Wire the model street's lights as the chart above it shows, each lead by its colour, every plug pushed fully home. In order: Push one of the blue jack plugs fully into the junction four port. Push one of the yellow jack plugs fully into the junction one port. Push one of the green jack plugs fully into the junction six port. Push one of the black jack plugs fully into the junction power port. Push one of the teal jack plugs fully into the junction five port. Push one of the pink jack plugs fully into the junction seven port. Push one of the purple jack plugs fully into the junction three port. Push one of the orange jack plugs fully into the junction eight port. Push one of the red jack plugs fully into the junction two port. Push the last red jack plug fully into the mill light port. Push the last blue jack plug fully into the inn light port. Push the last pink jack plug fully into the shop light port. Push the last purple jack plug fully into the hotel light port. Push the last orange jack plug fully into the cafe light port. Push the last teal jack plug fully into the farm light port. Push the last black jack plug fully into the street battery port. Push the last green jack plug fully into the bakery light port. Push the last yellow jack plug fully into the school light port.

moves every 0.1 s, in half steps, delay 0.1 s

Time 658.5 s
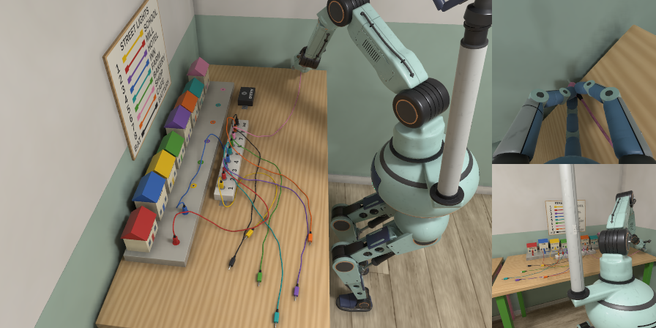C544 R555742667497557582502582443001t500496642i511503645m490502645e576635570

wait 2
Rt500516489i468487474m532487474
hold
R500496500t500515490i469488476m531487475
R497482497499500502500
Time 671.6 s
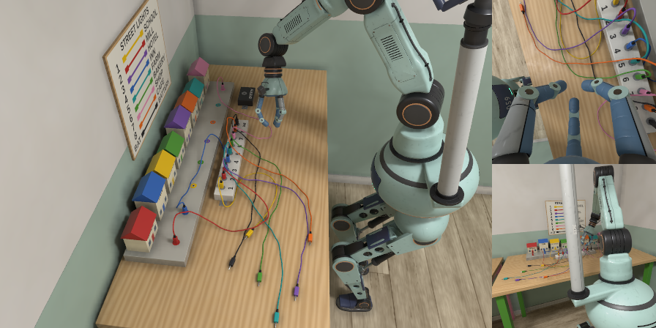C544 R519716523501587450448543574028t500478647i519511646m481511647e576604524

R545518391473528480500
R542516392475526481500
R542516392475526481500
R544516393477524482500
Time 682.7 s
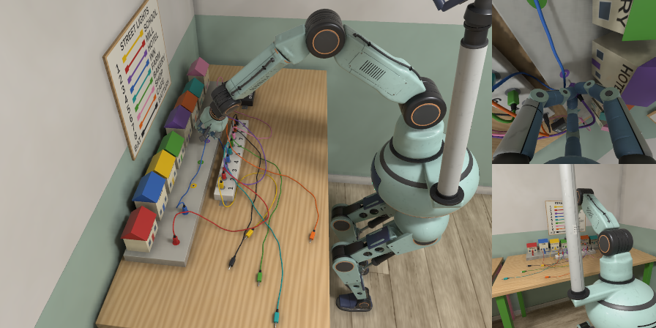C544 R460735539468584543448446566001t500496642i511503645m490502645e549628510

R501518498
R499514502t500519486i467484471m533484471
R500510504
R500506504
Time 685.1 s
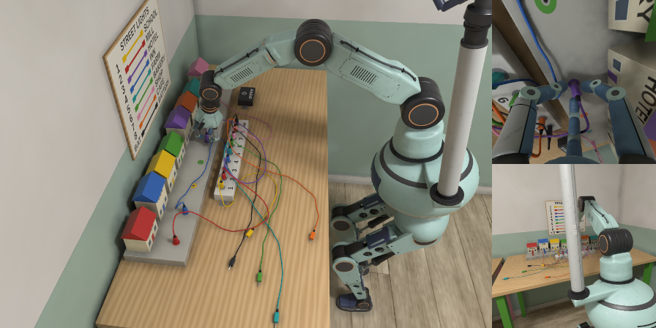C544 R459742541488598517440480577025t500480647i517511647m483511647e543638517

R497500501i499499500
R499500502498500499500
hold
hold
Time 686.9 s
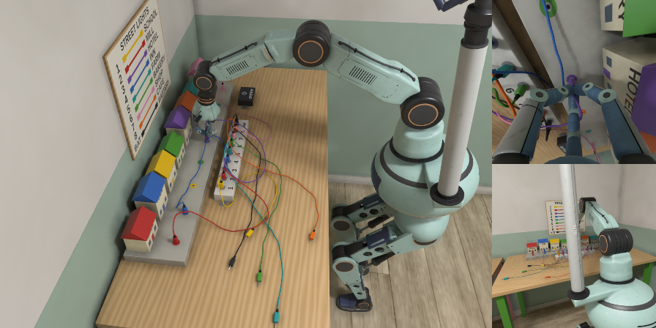C544 R459737541491599511439486578001t500492645i507504645m492504645e543640520

R501522498i487493493m512493493
R501524498t500508496i488493493
R500524500
R501518498
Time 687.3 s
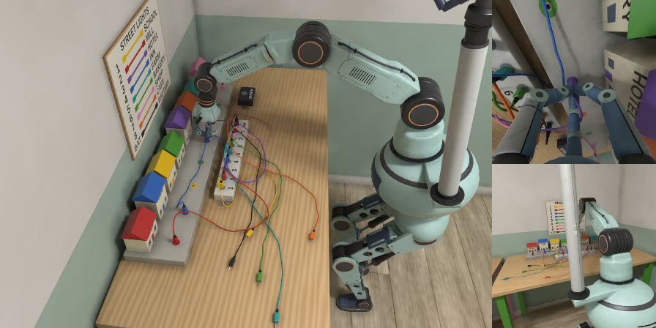C544 R459739541491599511439486578001t500492645i507504645m492505645e542641520

R503520499
R504520500
hold
R504520502i487492492
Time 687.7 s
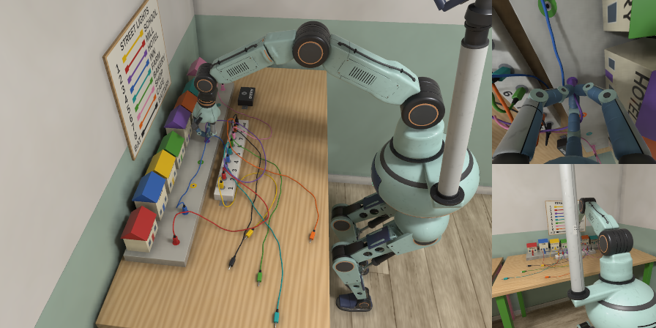C544 R459739541491599511439486578001t500492645i507504645m492505645e542641520

R501518503
Rt500508495m513492492
Rt500509495i486492492
hold
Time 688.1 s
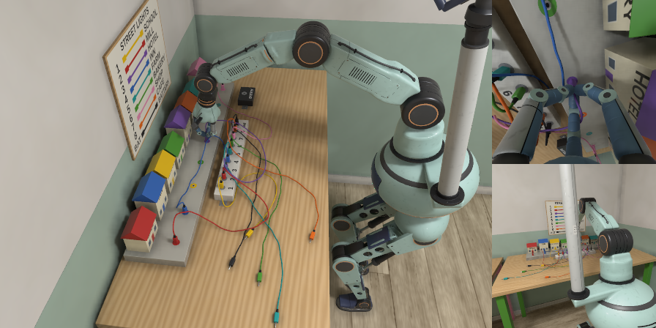C544 R459739541491599511439486578001t500492645i507504645m492504645e542641520

Rt500511494i484491490m516491490
hold
R503510499t500505496i490494493m510494493
R501500498t500494500i502501499m498501499
R500498500t500487502i511506502m490506502
R500496500t500486502i512507502m488507502
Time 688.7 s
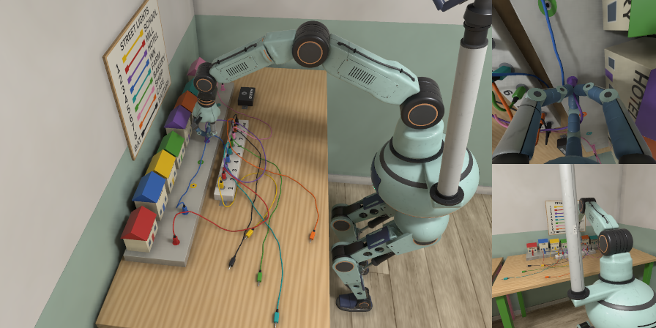C544 R459739541492599511439486578005t500489644i508505644m491505644e542641520

Rt500491502i510506502m490506502
Ri504503501m496503501
Ri501501500m499501500
hold
R503494499
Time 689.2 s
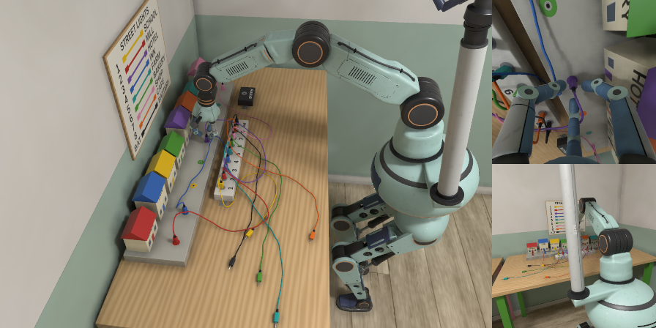C544 R459738541492599511439486578029t500477647i519511647m481511647e542641520

R504466495t500501500
R506436490
R509422489
R510428491
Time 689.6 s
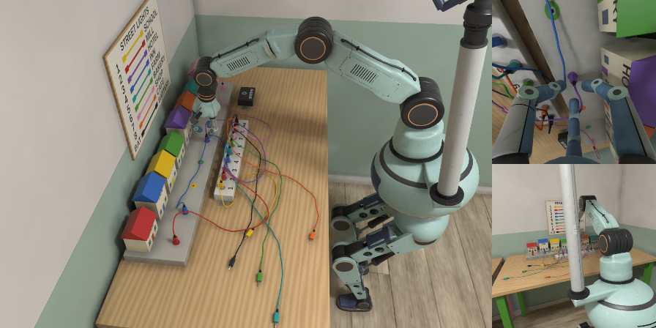C544 R460731540491599511439486578028t500478647i519511646m481511646e545636519

R505454493
hold
R500500500
hold
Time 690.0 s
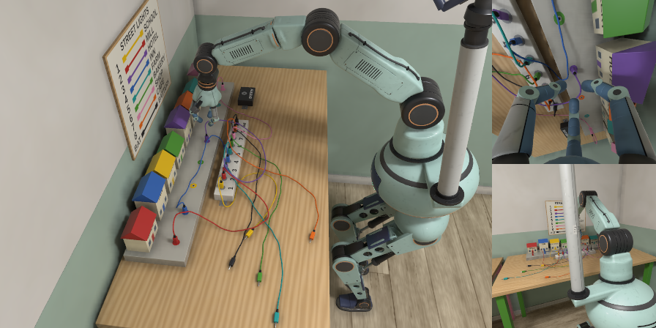C544 R461721538491599511439486578028t500478647i519511646m481511646e548631518

B499500500
B490500500
B475500500
B461500500
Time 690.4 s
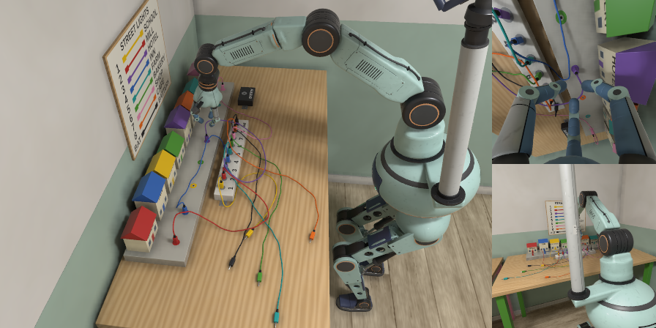C544 R463721538492599511439487578028t500478647i519511646m481511646e549631518

B456500500
B462500500
B477500500
hold
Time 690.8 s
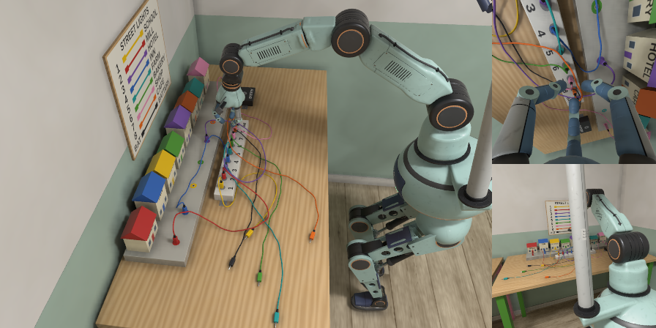C544 R482720536491599511439486578028t500478647i519511646m481511646e566631515

hold
hold
hold
hold
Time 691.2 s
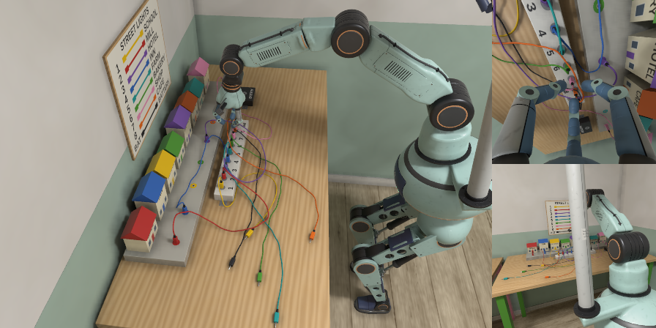C544 R481721536492599511439486578028t500478647i519511646m481511646e568631515

hold
hold
R512496487496502498500
R524490473492506499500
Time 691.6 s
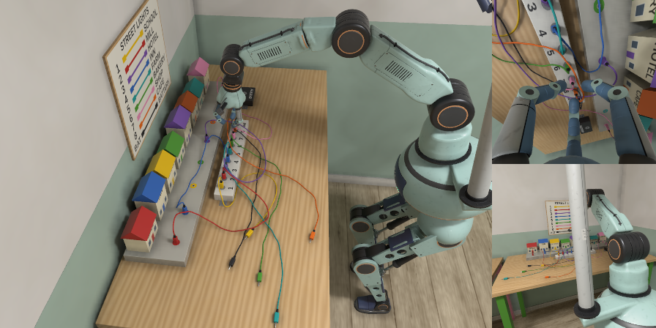C544 R482721536492599510439487578028t500478647i519511646m481511646e568631515

R538484455487510499500
R553482440482514497500
R565480427474520494500
R571482423468524493500
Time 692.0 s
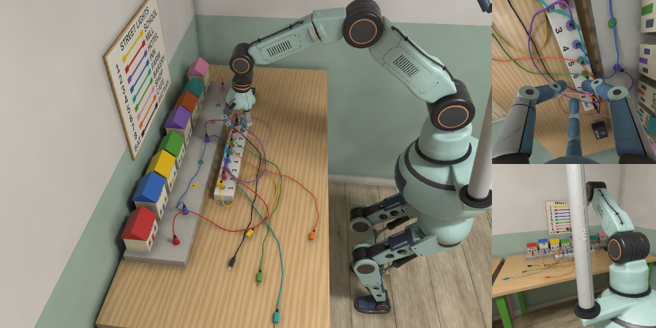C544 R491717524494600500446497584028t500478647i519511646m481511646e574623513

R574490420464526492500
R576496421463526491500
R575504423462528493500
R573512426462528493500
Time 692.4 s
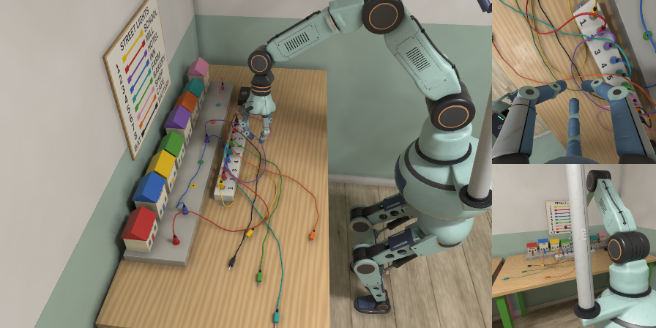C544 R508715506496597475464522591028t500478647i519511646m481511646e584612511

R573516426460528492500
R573518428460528492500
R575520429463528491500
R575520427463528491500
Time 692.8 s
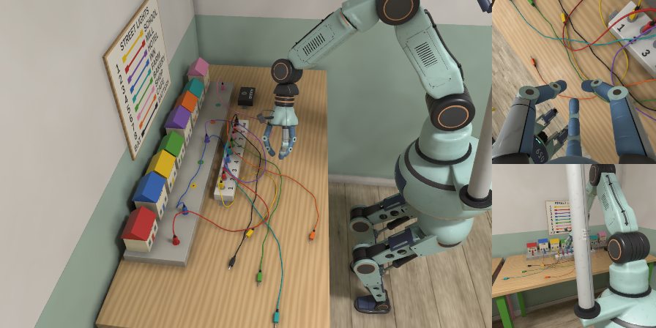C544 R524719488492586450486549586028t500478647i519511646m481511646e592606510

R576520425462528493500
R576522425464526494500
R573526426466524494500
R570534429468522493500
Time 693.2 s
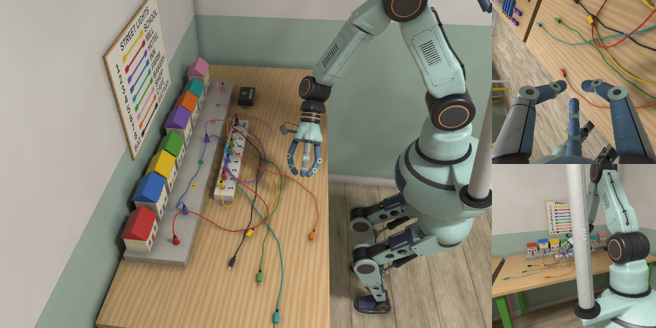C544 R541723471484571431505570571028t500478647i519511646m481511646e595603509

R557552446474518496500
R543564459480514496500
R522560479488510497500
R508550490494504500500
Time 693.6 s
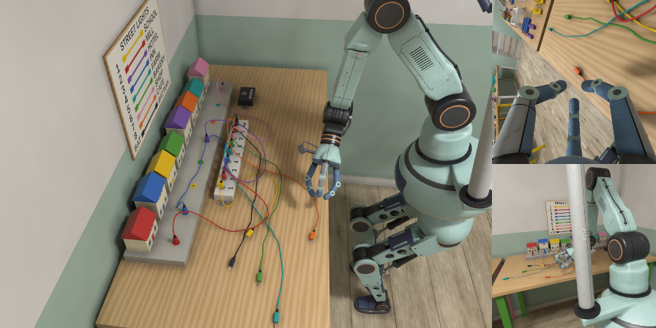C544 R552734460477559423517581556028t500478647i519511646m481511646e586610508

R503534493
R503520488
R502510490
R500506494
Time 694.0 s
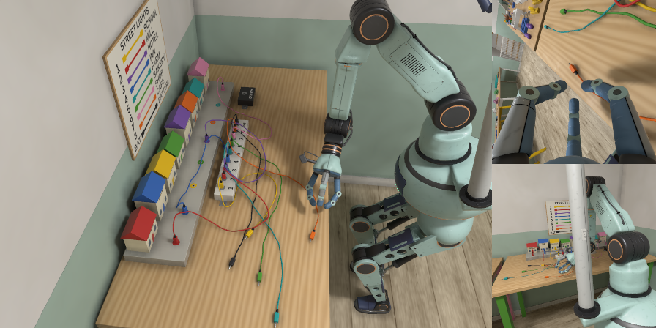C544 R552740458476557422517582555028t500478647i519511646m481511646e578618508

hold
R500500500
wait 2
R494508478500504500500m501499500
R487516453500508500500
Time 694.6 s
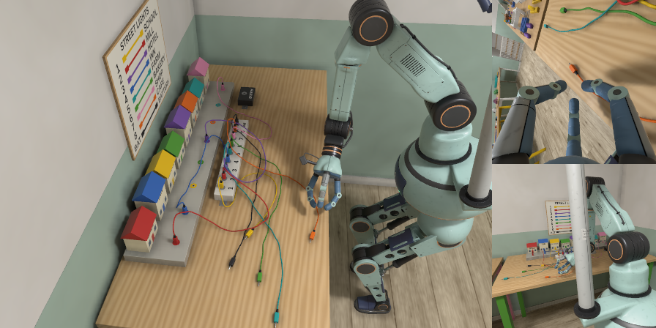C544 R552741457476557422517582555028t500478647i519511646m481511646e577618507

R484520444500508500500
R483518447500506500500
R484518448500508500500
R486518451500508500500
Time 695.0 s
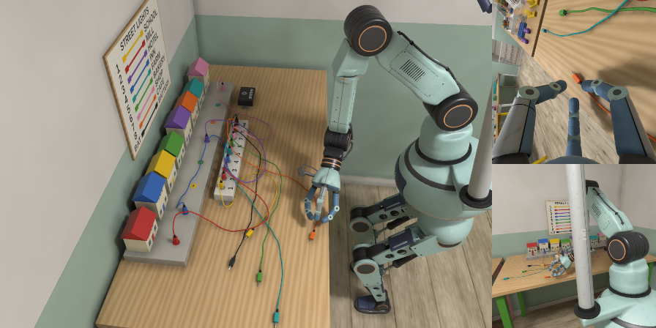C544 R549745446472558423520582554027t500478647i519511646m482511646e574622499

R490520468
R495522487
R499520497
R500514500
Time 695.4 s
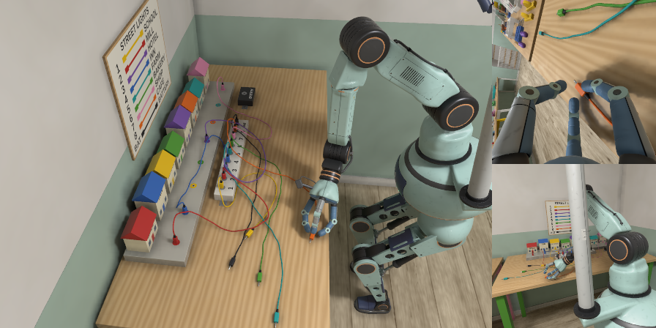C544 R546749439470558424522582553027t500478647i519511646m482510646e571626492

R500508500
R500504500
Rm500502501
Ri500502501
Rt500506500i496500501m504500501
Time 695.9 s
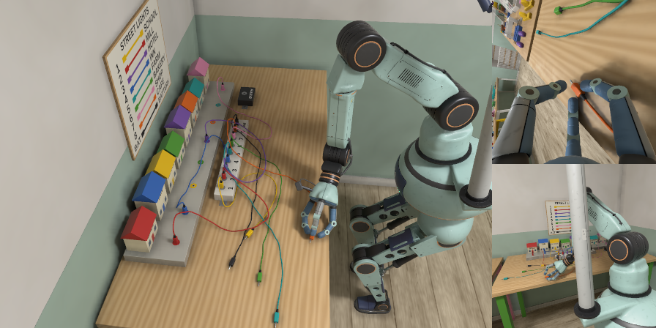C544 R546751439469558424522582553026t500478647i519509646m482509646e569628492

R500502500
R501502503t500506499i495499500m505499500
R500502504t500506500i495499500m505498500
R501504503t500505500i495499500m505498500
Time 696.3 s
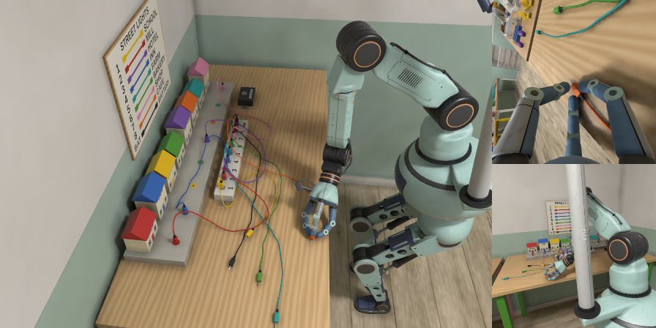C544 R546751440469558424522582553016t500485647i515507646m486507647e569628492

Rt500504500i495498500m505498500
Rt500503498i496499498m505499498
R500502500t500508495i487495493m513494492
R500500500t500514492i480490487m521490486
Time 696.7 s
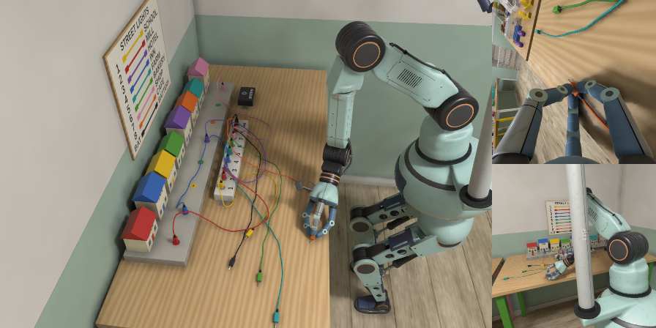C544 R547752440469558424522582553008t500491646i513505647m488505647e569629493

R500494500t500514491i477489484m523489483
R500486500t500515490i472488479m527488479
R500474500i473488480
R500464500i472488479m528488479
